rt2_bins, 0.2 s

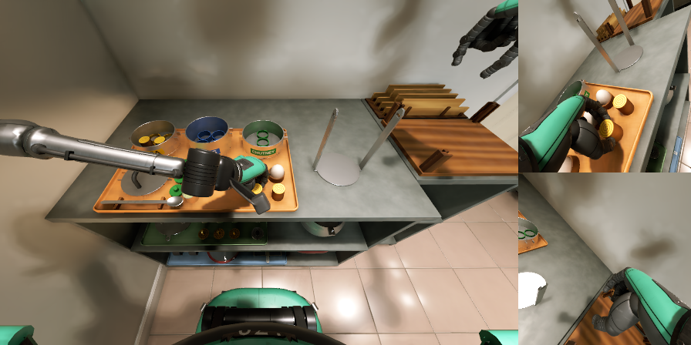R 556 -447 1099, 0 0 -100, 97 26 0, 29, tips 15 16 124, 15 77 125, 6 43 74, -10 40 66, -22 39 59. L 413 10 844, 7 -4 -100, -81 58 -8, 30, tips 15 -24 125, 24 -70 125, 6 -69 125, -10 -40 65, -21 -39 59. Base. Head 0 42. Camera 157 0 1244, 62 0 -79, 0 -100 0

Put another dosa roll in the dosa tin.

0 128 128 128 128 128 128 177 128 128 128 128 128 128 128 128 128 128 128 128 128 128 128 128 128 140 128 128 128 217 128 129 128 128 128 128 128 130 128 128 128 128 128 128 127 128 128 128 128 128
